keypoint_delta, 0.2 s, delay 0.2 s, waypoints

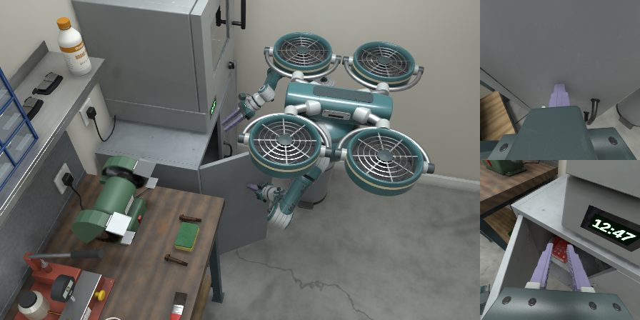R -61 1284 1265, -76 61 -23, -29 0 96, 28. L 49 1558 1140, -54 55 64, 76 0 64, 0. Camera 2219, 0 77 64, 100 0 0

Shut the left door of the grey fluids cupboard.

R500500500500500500500500500 L471500556499500499500500498
